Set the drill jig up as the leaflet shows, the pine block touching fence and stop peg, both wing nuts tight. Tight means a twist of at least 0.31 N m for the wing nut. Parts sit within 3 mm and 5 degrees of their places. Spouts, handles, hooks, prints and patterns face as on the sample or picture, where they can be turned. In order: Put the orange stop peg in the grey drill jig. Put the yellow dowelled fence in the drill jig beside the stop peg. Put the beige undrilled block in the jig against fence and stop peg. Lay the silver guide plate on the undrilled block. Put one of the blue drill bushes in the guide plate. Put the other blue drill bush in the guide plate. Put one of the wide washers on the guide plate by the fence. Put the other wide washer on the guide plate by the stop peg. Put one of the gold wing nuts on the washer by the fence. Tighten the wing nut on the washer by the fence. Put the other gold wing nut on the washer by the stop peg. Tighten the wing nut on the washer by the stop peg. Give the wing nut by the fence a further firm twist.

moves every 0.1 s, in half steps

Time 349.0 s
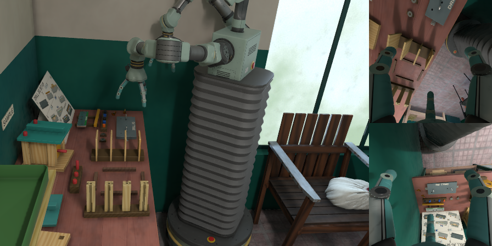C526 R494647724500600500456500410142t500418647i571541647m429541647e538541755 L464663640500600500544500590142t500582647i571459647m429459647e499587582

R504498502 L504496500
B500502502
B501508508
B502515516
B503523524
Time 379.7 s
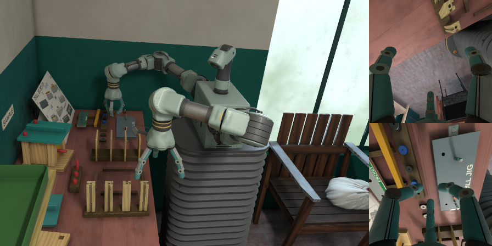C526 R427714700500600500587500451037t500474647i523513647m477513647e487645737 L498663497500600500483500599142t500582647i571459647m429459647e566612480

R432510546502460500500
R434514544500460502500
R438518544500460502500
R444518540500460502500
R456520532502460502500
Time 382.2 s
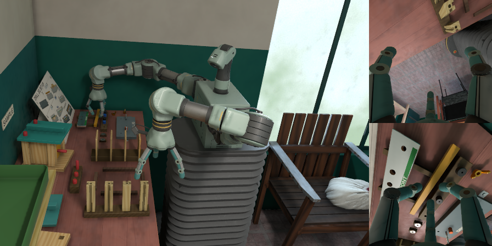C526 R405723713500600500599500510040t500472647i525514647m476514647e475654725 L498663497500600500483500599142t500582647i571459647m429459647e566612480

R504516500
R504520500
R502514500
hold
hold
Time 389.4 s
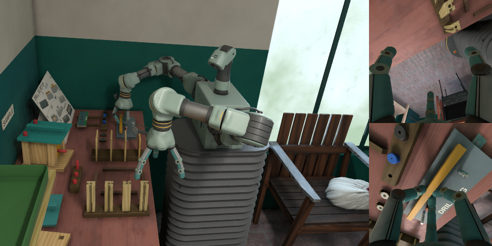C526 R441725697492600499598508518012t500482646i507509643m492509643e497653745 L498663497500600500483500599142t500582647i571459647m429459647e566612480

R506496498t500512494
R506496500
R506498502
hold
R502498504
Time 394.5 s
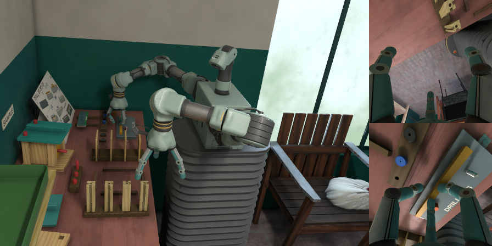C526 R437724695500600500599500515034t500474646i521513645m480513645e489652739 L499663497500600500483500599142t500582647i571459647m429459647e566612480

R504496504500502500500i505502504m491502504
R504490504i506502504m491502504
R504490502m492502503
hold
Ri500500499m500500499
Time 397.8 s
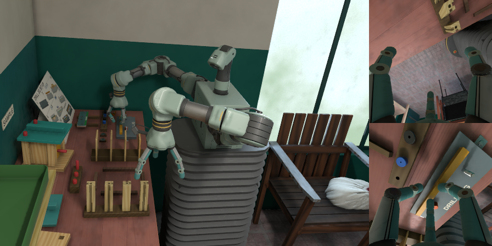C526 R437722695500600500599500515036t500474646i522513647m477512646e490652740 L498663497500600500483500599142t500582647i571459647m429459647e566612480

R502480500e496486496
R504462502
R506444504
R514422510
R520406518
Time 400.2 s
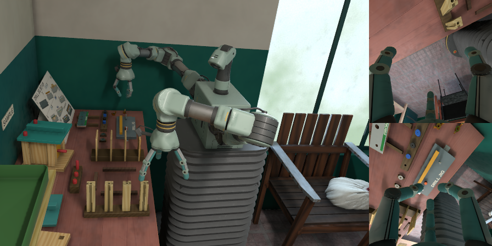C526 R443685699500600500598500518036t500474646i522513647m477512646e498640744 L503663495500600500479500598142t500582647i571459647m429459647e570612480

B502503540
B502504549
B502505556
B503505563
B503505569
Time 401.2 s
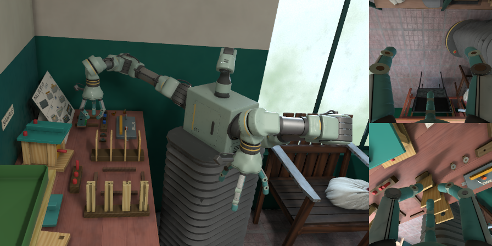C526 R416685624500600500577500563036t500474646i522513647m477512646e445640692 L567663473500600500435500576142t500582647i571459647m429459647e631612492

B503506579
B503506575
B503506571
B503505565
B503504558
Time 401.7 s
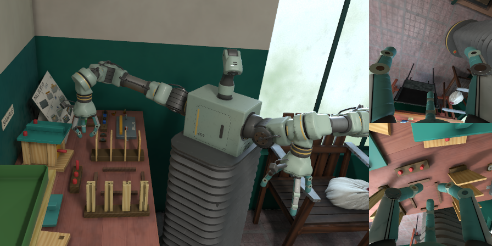C526 R419685582500600500558500581036t500474646i522513647m477512646e428640654 L604663476500600500417500556142t500582647i571459647m429459647e661612511

B502504550
B502503542
B501503532
B501502522
B501501511
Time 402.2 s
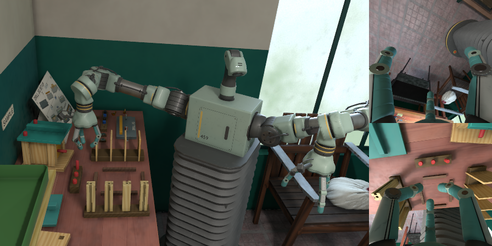C526 R424685562500600500547500588036t500474646i522513647m477512646e423640632 L621663480500600500411500545142t500582647i571459647m429459647e675612524

hold
hold
hold
hold
hold
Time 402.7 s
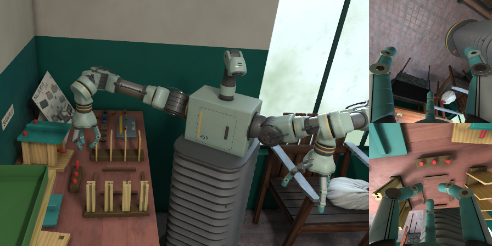C526 R423685562500600500547500588036t500474646i522513647m477512646e423640631 L620663480500600500411500545142t500582647i571459647m429459647e675612525

hold
R500496502500516500500t500491500i508504499m493505500
R500494502500532500500t500483500i515509499m485509500
R498492500500542500500t500482500i516509500m485509500
R496492500500542500500
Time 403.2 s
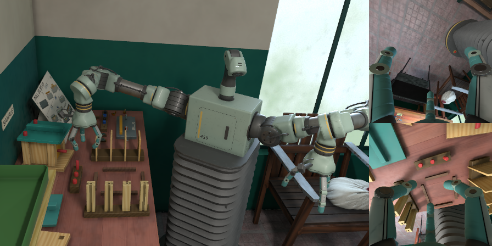C526 R423685562500600500564500577068t500457646i536521647m464520646e423639631 L620663480500600500411500545142t500582647i571459647m429459647e675612525

R492492498500542500500t500495500m495503500
R490494498500544500500
R488498498500544500500
R486500498500544500500
R482500496500542500500
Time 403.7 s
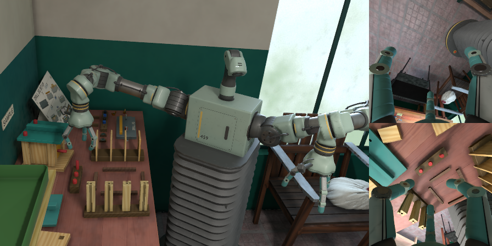C526 R420684561500600500585499553074t500455646i539522647m461522646e423638630 L620663480500600500411500545142t500582647i571459647m429459647e675612525

R480502494500542502500
R480504494500542502500
R480506496500542500500
R478506496498542500500
R476508494498544500500
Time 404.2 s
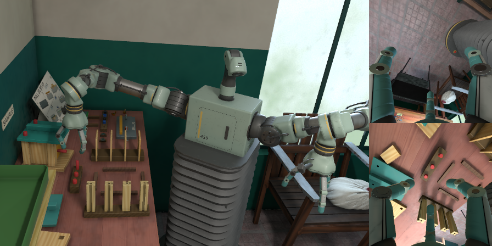C526 R414686559500600500599500517074t500455646i539522647m461522646e423637629 L620663480500600500411500545142t500582647i571459647m429459647e675612525

R476508494500544500500
R474510494500542500500
R474510494500542502500e500492484
R476510494500542502500e500492484
R476510494500542500500e500492482
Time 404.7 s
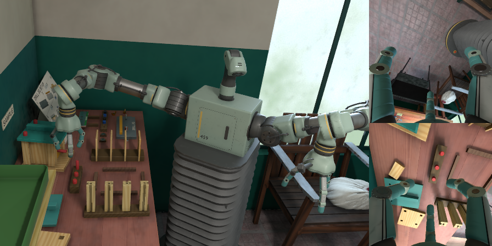C526 R408689557500600500598500481074t500455646i539522647m461522646e423636626 L620663480500600500411500545142t500582647i571459647m429459647e675612525

R476510494500542500500e500496484
R476512492500544500500e500496482
R476512494500544502500
R476512494498542502500
R478512494498542500500
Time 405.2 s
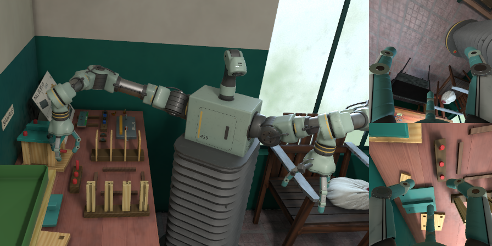C526 R402693555500600500586500448074t500455646i539522647m461522646e423636623 L620663480500600500411500545142t500582647i571459647m429459647e675612525

R478512494500542500500
R478512494500544500500e498508480
R476512494500542500500
R476512494500542500500
R478512494500542502500
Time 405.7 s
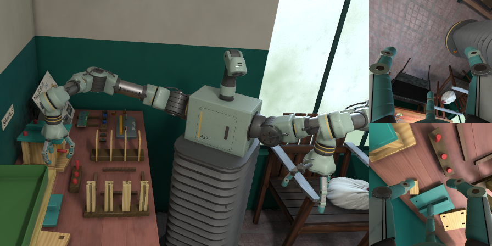C526 R396696553500600500562500422074t500455646i539522647m461522646e423637619 L620663480500600500411500545142t500582647i571459647m429459647e675612525

R478514494500544502500
R478514494500544502500e498512480
R478514494498542500500
R478514494498542500500
R478516496500542500500
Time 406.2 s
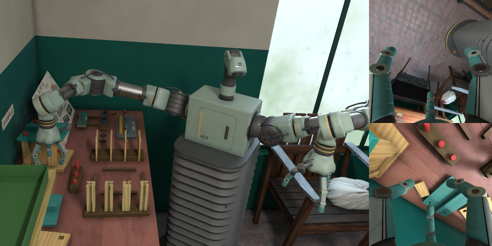C526 R391700551500600500531500405074t500455646i539522647m461522646e422639615 L620663480500600500411500545142t500582647i571459647m429459647e675612525

R478516496500542500500
R480514494500542500500
R480514494500544502500e500514476
R480516494500544502500e500516476
R480516494500542500500
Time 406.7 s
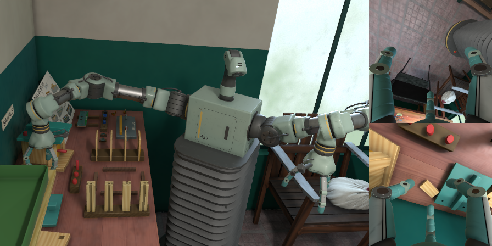C526 R385705550500600501496501400074t500455646i539522647m461522646e422641610 L620663480500600500411500545142t500582647i571459647m429459647e675612525

R480516494498542500500
R480516496498542500500
R480518496500542502500
R480516494500542502500
R482518496500544500500e502520472
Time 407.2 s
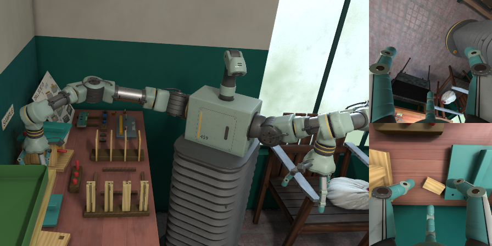C526 R380709548500600500462500408074t500455646i539522647m461522646e423643605 L620663480500600500411500545142t500582647i571459647m429459647e675612525

R482518496500544500500
R482520496500542500500
R484520496500542500500
R484520496500542502500
R486520496500542502500
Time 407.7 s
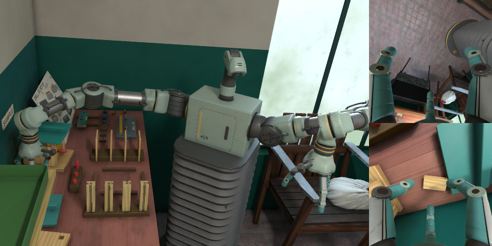C526 R376715547500600500432500427074t500455646i539522647m461522646e423647599 L620663480500600500411500545142t500582647i571459647m429459647e675612525

R486518498500542502500
R488518498498544500500
R490518498498544500500
R492518498500542500500
R492516498500542500500
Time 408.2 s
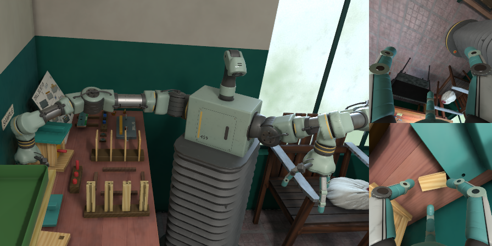C526 R373719546500600500412500452074t500455646i539522647m461522646e424651593 L620663480500600500411500545142t500582647i571459647m429459647e675612525

R494516500500542500500e506528478
R496514500500544502500
R498514502500542500500
R498512502500542500500
R500510502500542500500
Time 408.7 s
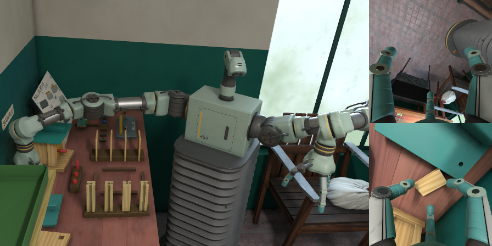C526 R371724545500600500401501489074t500455646i539522647m461522646e425655590 L620663480500600500411500545142t500582647i571459647m429459647e675612525

R500508500500544502500
R502508502500544502500
R502506502500542500500
R502504502500542500500
R502502502498540500500
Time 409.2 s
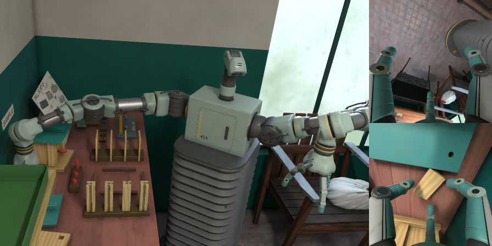C526 R371726545500600500403500525074t500455646i539522647m461522646e426656588 L620663480500600500411500545142t500582647i571459647m429459647e675612525

R504500502498528500500
R502498504500512500500
hold
hold
hold
hold
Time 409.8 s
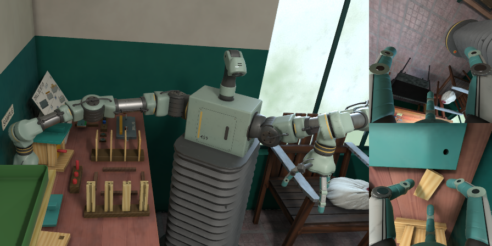C526 R371726545500600500406500533074t500455646i539522647m461522646e426657588 L620663480500600500411500545142t500582647i571459647m429459647e675612525

R504496502
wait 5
R504498504
hold
hold
R504496502
hold
hold
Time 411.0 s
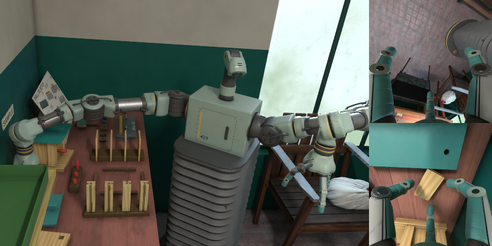C526 R371726545500600500406500533074t500455646i539522647m461522646e425656589 L620663480500600500411500545142t500582647i571459647m429459647e675612525

R502500500500498500500
R500504498
R500512498
R502516500498498502500
R502518502
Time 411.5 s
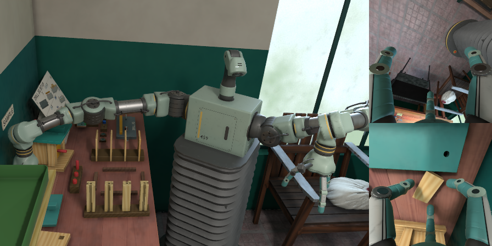C526 R370729544500600500405500532074t500455646i539522647m461522646e426659586 L620663480500600500411500545142t500582647i571459647m429459647e675612525

R502516504
R502510504500500500500
hold
hold
R504496502
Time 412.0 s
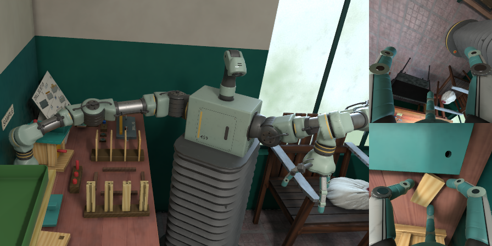C526 R370731544500600500405500531074t500455646i539522647m461522646e426660586 L620663480500600500411500545142t500582647i571459647m429459647e675612525

hold
Rt500508500i493496500m507496500
Rt500502500i498499500m502499500
Rt500505499i493496499m507496499
Rt500505500i495497500m504498500
Rt500504500m504498500
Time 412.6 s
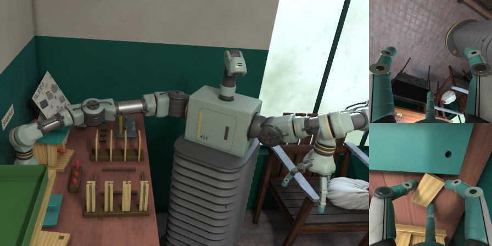C526 R370731544500600500405500531061t500461646i533519646m467519646e426660586 L620663480500600500411500545142t500582647i571459647m429459647e675612525

Rt500504500i496498500m504498500
Rt500501500i498499500m501499500
Rt500504499i495497498m505497499
Rt500507498i491494497m509495497
hold
R504494502t500509498i493495498m507495498
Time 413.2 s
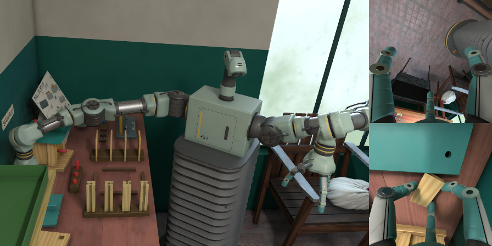C526 R370731544500600500405500531050t500464646i526516645m474517645e426660586 L620663480500600500411500545142t500582647i571459647m429459647e675612525

R504490502i495495499m504495499
R504484502t500509498m503495499
R504478504i496494499m503494499
R508464504
R512446506
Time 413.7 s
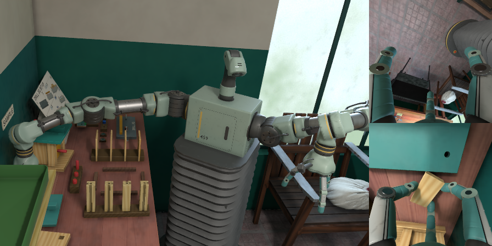C526 R371728544500600500405500531048t500464646i525517646m474516645e426658588 L620663480500600500411500545142t500582647i571459647m429459647e675612525

R526428508i497493498m502494499
R546414512
R566410516
R580410518
R590416520i498493499m502494499
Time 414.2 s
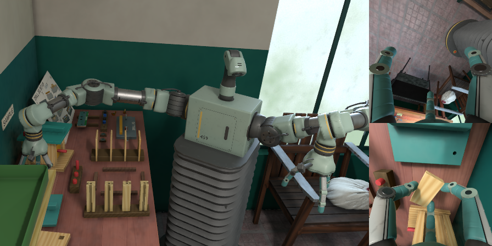C526 R382709547499600500405499531048t500464646i525516646m474516645e422644605 L620663481500600500411500545142t500582647i571459647m429459647e675612525

R596422521
R600428521
R602432523
R604436523
R606440525i499493498m501494499
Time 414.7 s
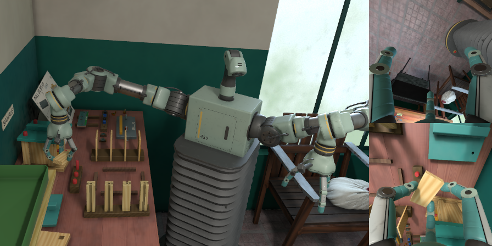C526 R405692552499600499405499531049t500464646i526516646m474516646e423635620 L620663480500600500411500545142t500582647i571459647m429459647e675612525

R610442523
R612446525
R608454523
R600466523
R584480518
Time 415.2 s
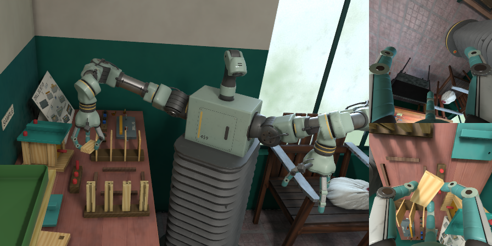C526 R429681557499600499405499531049t500464646i526515645m474516646e425629627 L621663480500600500411500545142t500582647i571459647m429459647e675612525

R562496514
R538504508
hold
Rt500509498i494496498m506496498
R502498502500500498500
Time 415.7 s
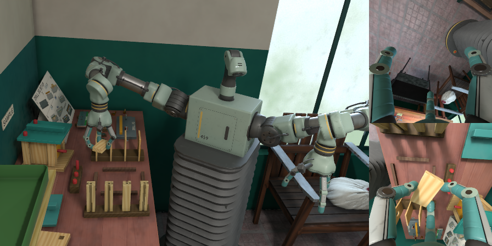C526 R438681558499600500405500531049t500464646i526516645m474516646e426628628 L620663480500600500411500545142t500582647i571459647m429459647e675612525

hold
hold
R500498502
Rt500507499i497495499m503496499
Ri498496499m502496499
Rt500506499m501496499
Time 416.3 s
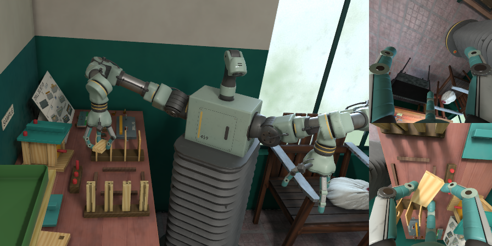C526 R438681558500600500405500531048t500464647i525516645m476517645e426628628 L620663480500600500411500545142t500582647i571459647m429459647e675612525

Rt500505499i499497500m500497500
Rt500504499i501498500m498498500
Rt500503499m498499500
R500498502i502499500m498499500
Ri501498500m499498500
R498498502t500506499i497496499m503496499
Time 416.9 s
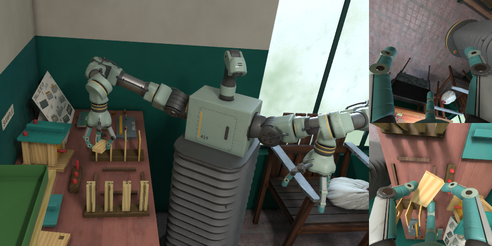C526 R438682558500600500405500531050t500463647i526517646m474517646e426628628 L620663480500600500411500545142t500582647i571459647m429459647e675612525

Rt500508498i494495498m505495498
R500498502m505495498
Rt500509498i495495498
Rt500507498i498496499m502497499
Rt500506499i499496500m501497500 B500500496
Rt500505499i500497500m500498500 B500499487
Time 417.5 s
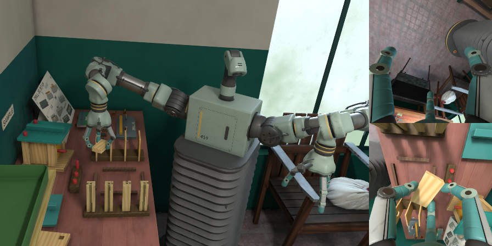C526 R438682559500600500405500532048t500464646i524517646m475517645e426628628 L620663480500600500411500545142t500582647i571459647m429459647e675612524

B499499476
Rt500504499i501497499m499498500 B499498466
Ri501498500 B499497457
Rt500503500i502498500m498499501 B499497448
Rt500505499i500497500m500498500 B498497440
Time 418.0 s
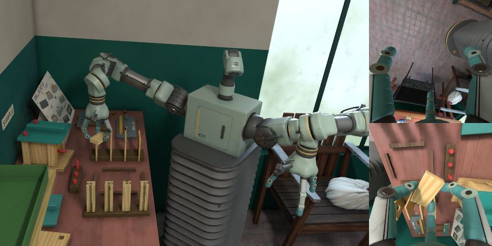C526 R432682577500600500410500544049t500464647i525517646m474517646e429628648 L602663475500600500418500557142t500582647i571459647m429459647e662612511

Ri499497500m501497500 B498496434
Ri500498500m500497500 B498496429
Rt500504499m499498500 B498496424
Ri501498500 B498496420
Rt500503500m498499500 B498496419
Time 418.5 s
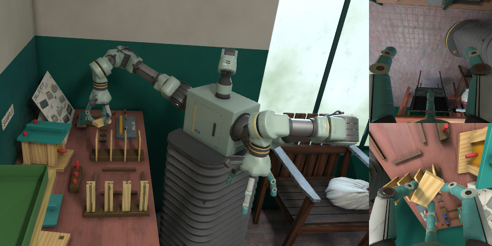C526 R429682612500600500423500564049t500464647i525517646m474517646e445628685 L569663471500600500434500575142t500582647i571459647m429459647e632612490

Ri502499500 B498496419
B498495420
Rt500503499 B498495423
B498496427
Rt500502499 B498496431
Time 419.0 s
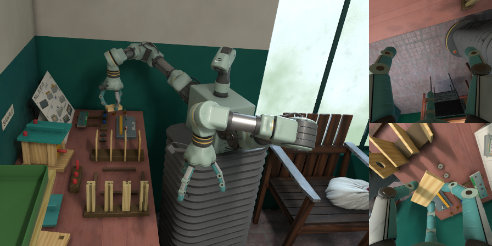C526 R436682654500600500446500584050t500464647i526518646m473518646e473628718 L529663478500600500459500591142t500582647i571459647m429459647e595612478

B498497437
B498497445
Rt500504499i499498499m501498499 B499497453
Rt500506499i497497499m503497499 B499498462
Ri496497499m504496499 B499499472
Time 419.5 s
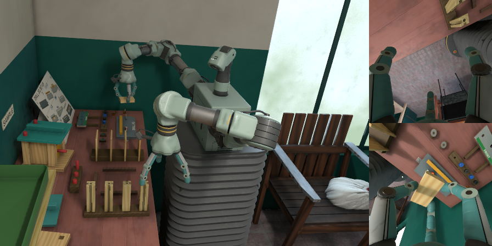C526 R449682683500600500466500594050t500464647i526517646m474517646e496628735 L501663491500600500480500598142t500582647i571459647m429459647e569612476

Rt500507499i496496499m504496499 B499499482
Rt500506498i498496499m502497499
Rt500505499i500497500m500498500
Rt500504499i501498500m499498500
Rt500503499
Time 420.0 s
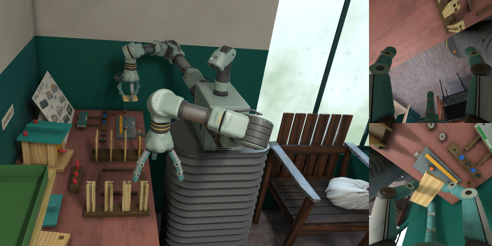C526 R452682687500600500469500595049t500464647i525517646m474517646e500628738 L497663493500600500483500599142t500582647i571459647m429459647e565612476

Ri501498500m499498500
Ri501498500
Rm499499500
Rt500504499i500497499m500498499
Rt500505499i499497499m501497499
Rt500506499i498496499m503497499
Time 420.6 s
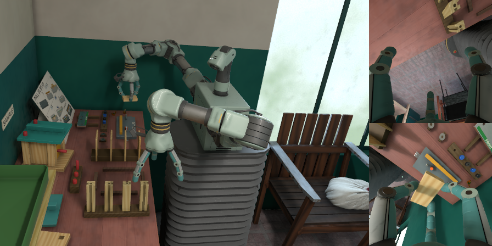C526 R452682687500600500469500595050t500464647i526517646m474517646e500628738 L497663493500600500483500599142t500582647i571459647m429459647e565612476

Rt500508499i495495499m505495499
Rt500508498
R502498502500492500500t500507499i496496499m503496499
R502498502500478500500t500505498i499497499m501497499
R502498502500466500500t500504499i500497500m500498500
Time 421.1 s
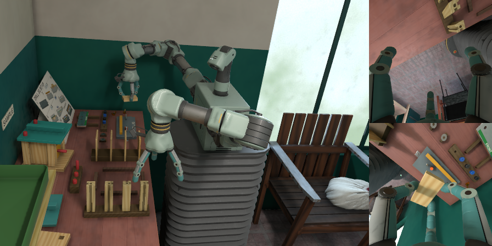C526 R451682687500600500463500593048t500464647i525517646m475517646e500628738 L497663493500600500483500599142t500582647i571459647m429459647e565612476

R504500502500458500500i501498500m499498500
R504502504500456500500t500503499i501498500m499498500
R504504504500456500500m498498500
R502504504500458500500i501499500m498499500
R502504504500458500500t500503500
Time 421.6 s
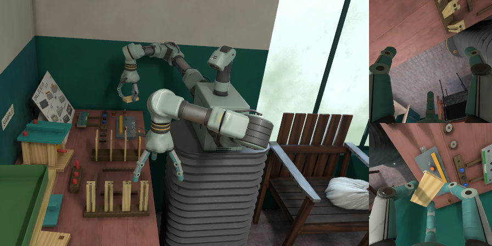C526 R452683687500600500431500573050t500464647i526517646m473517646e500631738 L497663493500600500483500599142t500582647i571459647m429459647e565612476

R504506504500458500500t500505499i499497499m501498499
R504508504500458500500t500506499i497496499m504496499
R504508504500458500500i498496499m503497499
R504508506500456500500t500505499i499497499m502497499
R504510506500456500500t500504499i500498500m500498500
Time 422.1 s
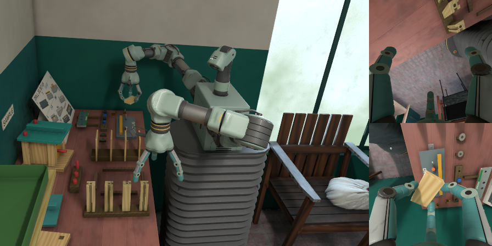C526 R452685688500600500412500547049t500464647i525517646m475517646e499634739 L497663493500600500483500599142t500582647i571459647m429459647e565612476

R504512506500458500500i501499500m499499500
R504512506500458500500t500503499
R504512506500458502500i501499500m499499500
R504514508500458500500
R504514508500458500500t500505499i498497499m502497499
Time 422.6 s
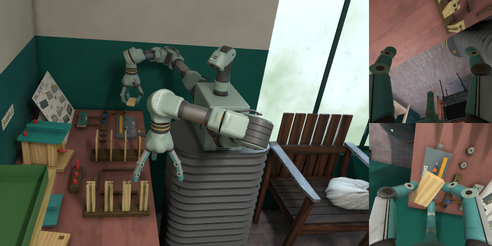C526 R453689690500600500401500510050t500464647i526517646m474518646e500638741 L497663493500600500483500599142t500582647i571459647m429459647e565612476

R504516508500458500500t500507499i496496499m504496499
R504516506500456500500i495495498m505495498
R504518506500456500500i496496499m504496499
R504518506500458500500t500505499i499497500m501497500
R504518508500458500500t500504499i500498500m500498500
